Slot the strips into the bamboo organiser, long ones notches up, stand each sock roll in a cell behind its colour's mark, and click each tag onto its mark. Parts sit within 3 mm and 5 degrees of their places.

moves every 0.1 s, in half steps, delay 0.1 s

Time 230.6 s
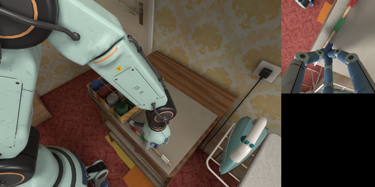C550 R517647311501600501571499571000t500491646i505505645m494504646e469515298

R453428543
R441450556
R431474566
R426488569
R423496570502500501500
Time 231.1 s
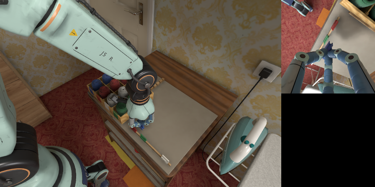C550 R502632325501600500571499571000t500491646i505505645m494504646e450507295

R423500570
R426502569
R425502571502500501500
R423502570
R423502570502500501500
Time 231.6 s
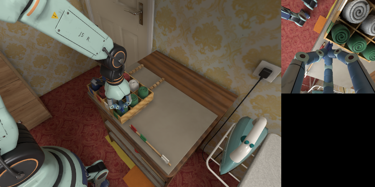C550 R481632345502600501571498570000t500491646i505505645m494504646e444506297

R425502571
R425502571
R423502573502500501500
R425502571503500500500
R422502571
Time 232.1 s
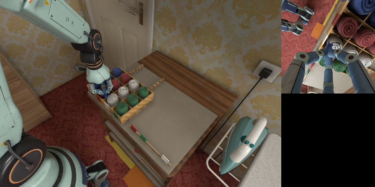C550 R460632364503600501571497570000t500491646i505505645m494504646e443507304

R423506570
R427514568
R437528561
R447538551
R466542532
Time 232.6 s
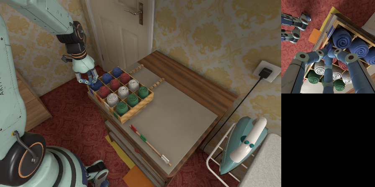C550 R441636382503600502571497570000t500491646i505505645m494504646e439511318

R485536514
R496522502
R500506500503500500500
hold
R500500500502500501500
